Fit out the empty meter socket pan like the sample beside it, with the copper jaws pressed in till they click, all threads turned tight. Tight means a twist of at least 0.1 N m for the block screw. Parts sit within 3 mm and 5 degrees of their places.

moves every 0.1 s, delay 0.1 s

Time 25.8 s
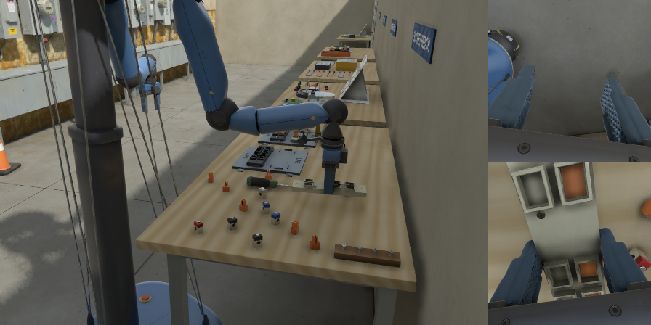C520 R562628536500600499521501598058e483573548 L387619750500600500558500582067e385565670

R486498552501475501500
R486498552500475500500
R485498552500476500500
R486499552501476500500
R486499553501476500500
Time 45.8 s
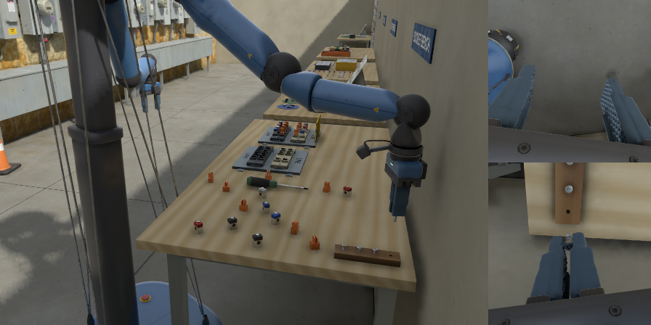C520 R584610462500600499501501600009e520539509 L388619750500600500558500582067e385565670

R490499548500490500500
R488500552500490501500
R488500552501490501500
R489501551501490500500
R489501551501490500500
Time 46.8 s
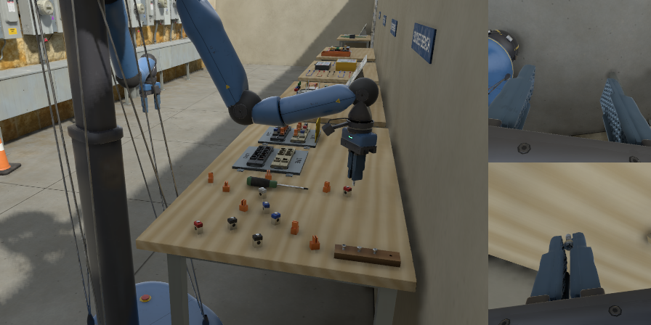C520 R573610516500600499466501594009e498567540 L388619750500600500558500582067e385565670

R489500550501490500500
R489500550500490501500
R489500551500490501500
R489500551501490500500
R489500550501490500500
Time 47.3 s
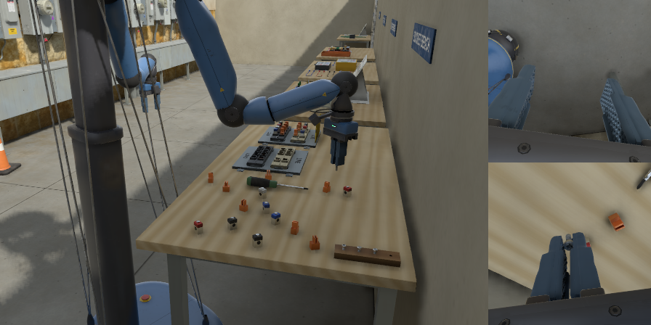C520 R567610544500600499448501585009e490571550 L387619750500600500558500582067e385565670

R489500550501490500500
R489500550501490500500
R489500551500490500500
R489501551500490500500
R489501550501490500500
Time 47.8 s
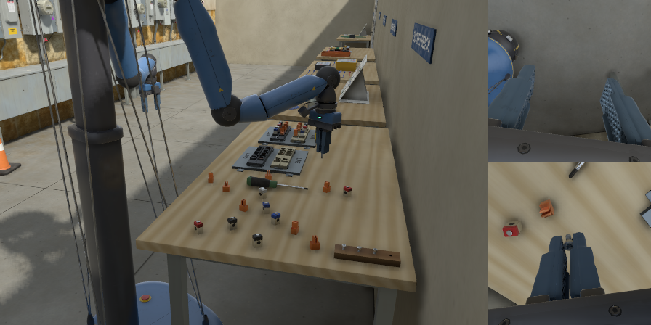C520 R561610572500600499433501574009e486572557 L387619750500600500558500582067e385565670

R490501550501490501500
R490501551501490501500
R489502550501490500500
R489503550501491500500
R489503550500491500500
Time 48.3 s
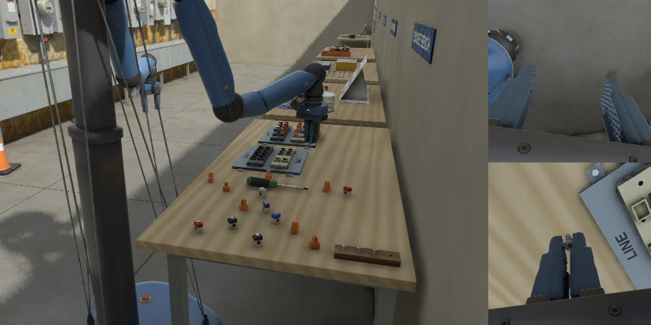C520 R555611600500600500420500559009e487571565 L387619750500600500558500582067e385565670

R489503550500490500500
R489505550501490500500
R490506550501490500500
R490507550501490500500
R489510549501490500500
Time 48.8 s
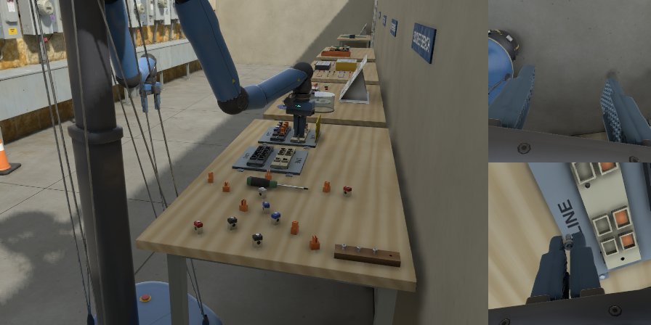C520 R549614628500600499410500544009e490567577 L387619750500600500558500582067e385565670

R489513548500490500500
R491517542500491500500
R493520534501493500500
R496521520501496500500
R499519508
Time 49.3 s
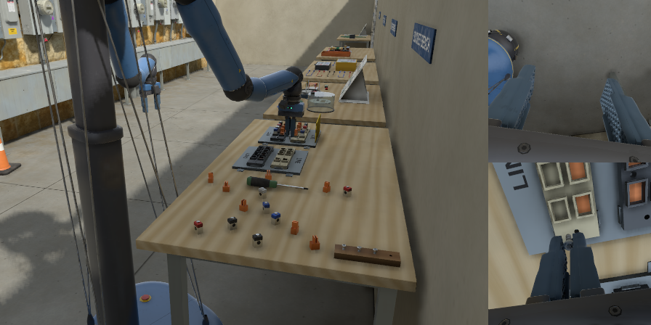C520 R544622652499600499404500527009e494560591 L387619750500600500558500582067e385565670

R500512502
hold
hold
hold
R499501498
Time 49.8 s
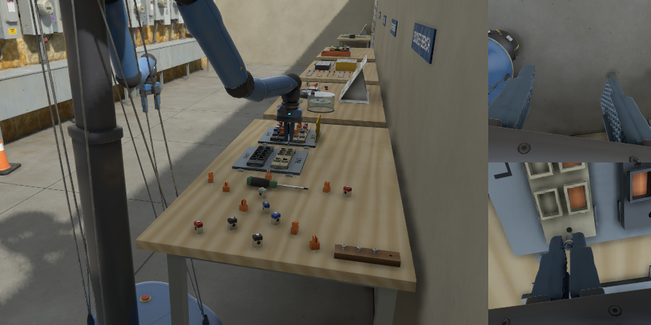C520 R544627655500600500404500526009e494559593 L388619750500600500558500582067e385565670

R499503497500499499500
R499504497
R499504499
R500505500
R500506500
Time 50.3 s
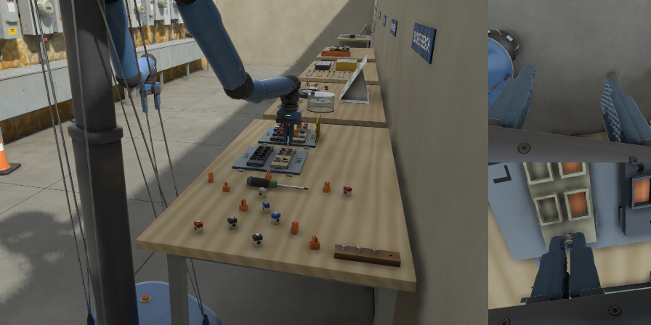C520 R543629654500600500403500525009e493559592 L387619750500600500558500582067e385565670

R500504500
hold
hold
hold
R500503500
R500506500
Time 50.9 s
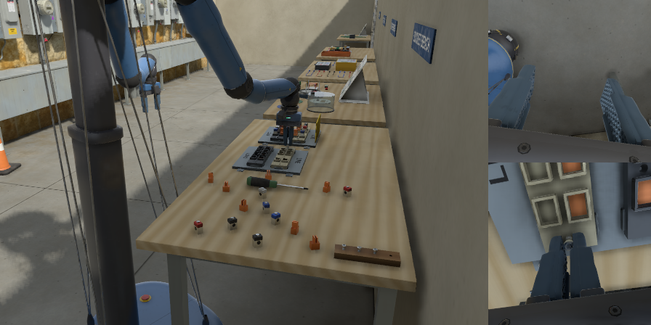C520 R543631654500600500403500526009e494559593 L387619750500600500558500582067e385565670

R500507500
R500506500
hold
hold
L500500500
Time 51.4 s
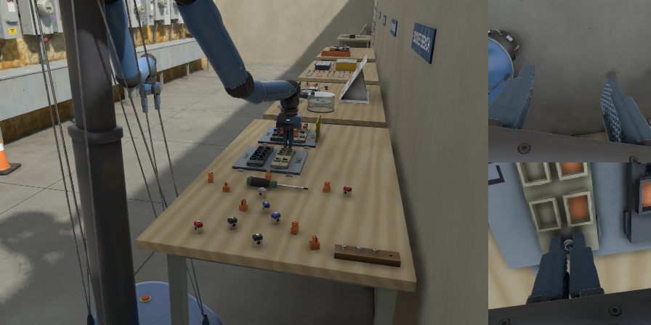C520 R543633654500600500403500526009e494559593 L387619750500600500558500582067e385565670

hold
R500502499500500500510
R500502499500500500505
hold
hold
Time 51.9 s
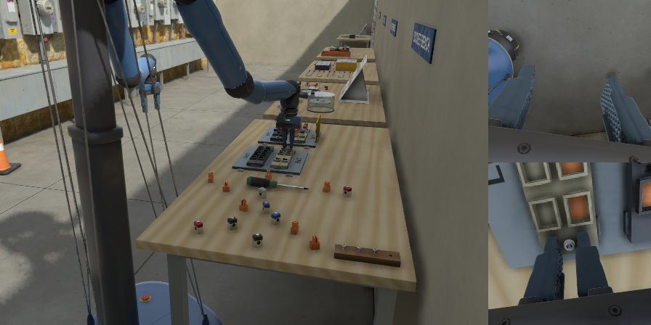C520 R543634654500600500403500526019e494559593 L387619750500600500558500582067e385565670

hold
hold
R500497500
R500488498
R501478493500500500510
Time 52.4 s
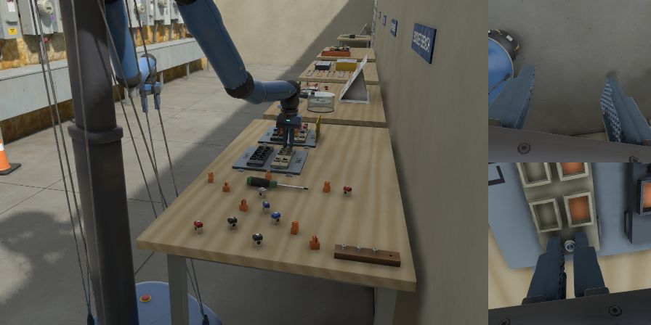C520 R544633654500600500403501526014e494559593 L387619750500600500558500582067e385565670

R504475478
R506478462
R508484451
R509488447500500501500
R509492446
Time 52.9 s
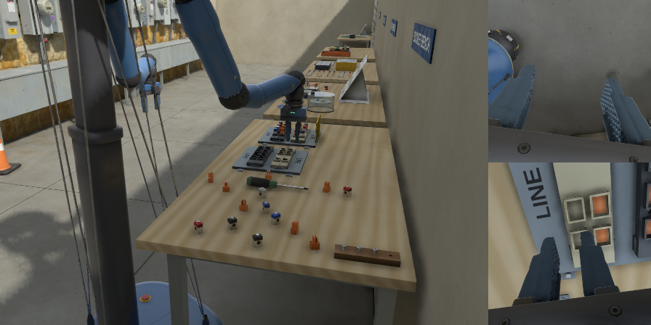C520 R546622637500600500403500526024e490566582 L387619750500600500558500582067e385565670

R509494446
R509495447
R509496447
R509497446
R510498446
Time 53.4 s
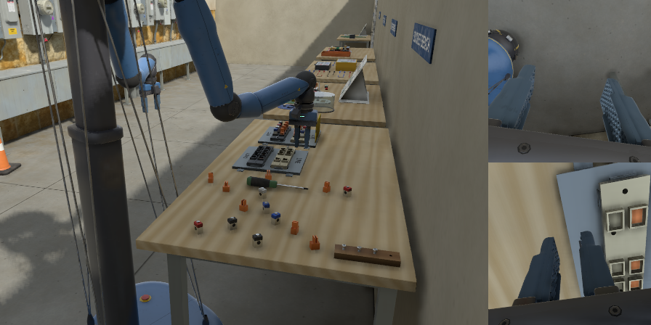C520 R551619607500600501403500526024e484572567 L387619750500600500558500582067e385565670

R510498446
R509498446
R509499446
R509499447
R509499447
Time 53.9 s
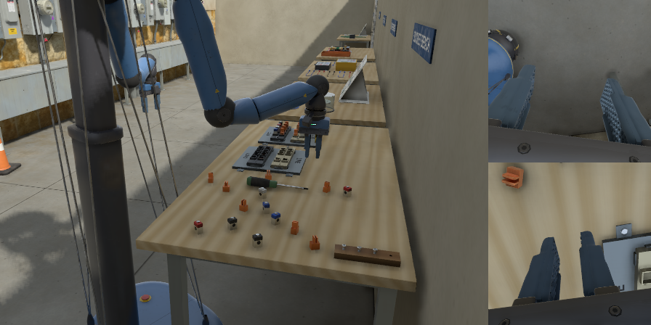C520 R556618578500600501403500526024e481574557 L387619750500600500558500582067e385565670

R509500446
R509500446
R510500447
R510500447
R510500447
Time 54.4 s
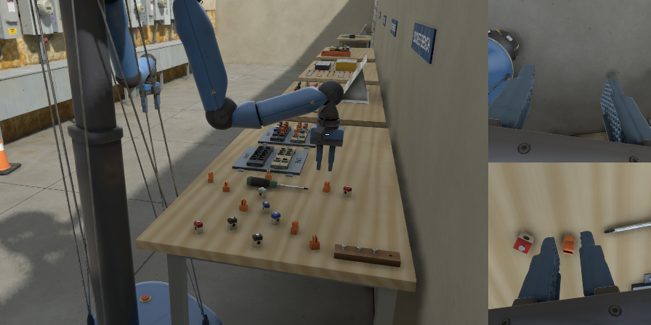C520 R561618548500600501403499526024e482574551 L387619750500600500558500582067e385565670

R509500447
R509499447
R510500447
R510500447
R509500447
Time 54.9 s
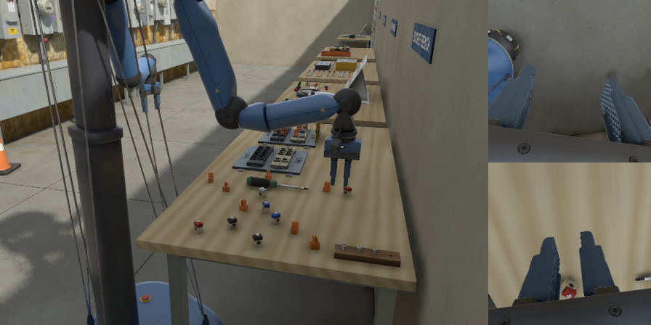C520 R566618519500600501403499526024e490571543 L387619750500600500558500582067e385565670

R509500446
R510500446
R510500447
R509501448
R509501447
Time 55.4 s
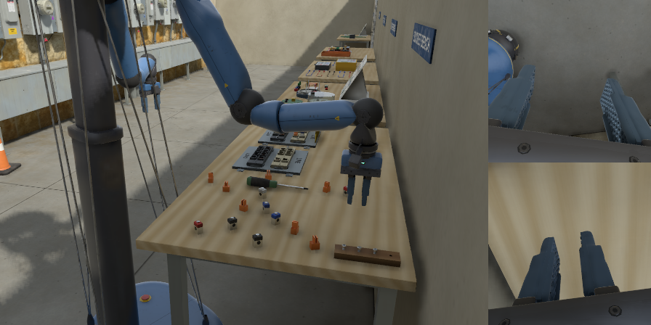C520 R571618489500600501403499526024e501564530 L387619750500600500558500582067e385565670

R509501448
R509502451
R507503461
R505503473
R503502487
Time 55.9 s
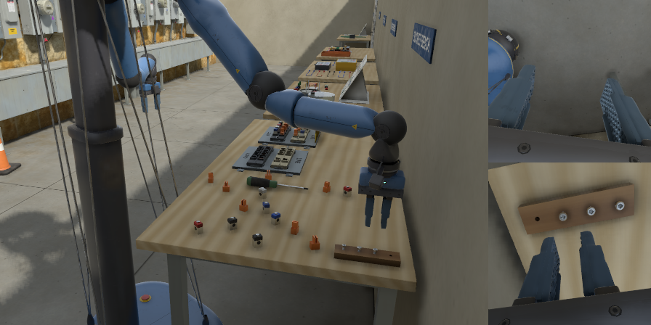C520 R575620464499600501403499526024e512549513 L387619750500600500558500582067e385565670

R501500497
hold
R500499500
hold
L500500499
R500505500e499506501 L500505499e500505500
